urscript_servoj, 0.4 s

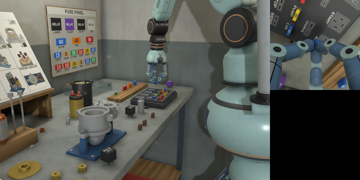R joints 31 28 119 9 26 -40, 350 -226 75, 2 -1 -100, 100 1 2, 0, tips 0 -10 145, 5 5 144, -4 5 144. Torso joints 282. Base. Camera -36 836 329, 41 -88 -26, -91 -42 0
servoj([0.5485, 0.4822, 2.0740, 0.1591, 0.4617, -0.6952])
rq_move(255)
set_thumb([0.000, -0.010, 0.145])
set_index([0.005, 0.005, 0.144])
set_middle([-0.004, 0.005, 0.144])
set_torso([0.282])
set_base([0.000, 0.000, 0.0000])

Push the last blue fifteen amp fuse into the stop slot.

servoj([0.5981, 0.4125, 2.2883, 0.2331, 0.3313, -0.8230])
rq_move(174)
set_thumb([0.000, 0.022, 0.119])
set_index([-0.029, -0.017, 0.105])
set_middle([0.031, -0.018, 0.103])
